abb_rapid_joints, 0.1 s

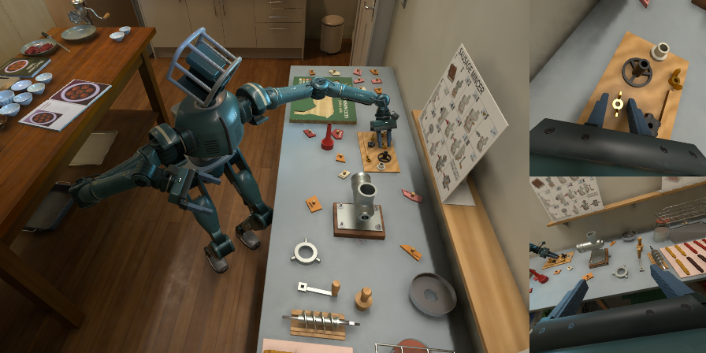R joints 99 86 -66 124 -67 50 -2, 432 -239 339, 66 64 -40, 70 -72 0, 110. L joints 75 77 -88 40 -48 69 -77, 461 664 27, 50 -29 -82, -49 -87 0, 33. Torso joints 313. Base. Camera 1068 -505 1118, -55 41 -73, 63 77 -5
T_ROB_R: MoveAbsJ [98.9,86.2,-65.8,123.5,-67.4,50.4,-2.1], vmax, fine, tool0;
T_ROB_R: g_MoveTo 110.0;
T_ROB_L: MoveAbsJ [75.5,77.4,-87.8,40.4,-47.9,68.8,-76.9], vmax, fine, tool0;
T_ROB_L: g_MoveTo 32.7;
Set_torso [312.9];
Set_base [0.0,0.0,0.0];

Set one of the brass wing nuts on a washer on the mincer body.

T_ROB_L: MoveAbsJ [75.7,77.4,-87.9,40.5,-48.4,68.9,-76.6], vmax, fine, tool0;
Set_base [0.2,-0.2,0.0];
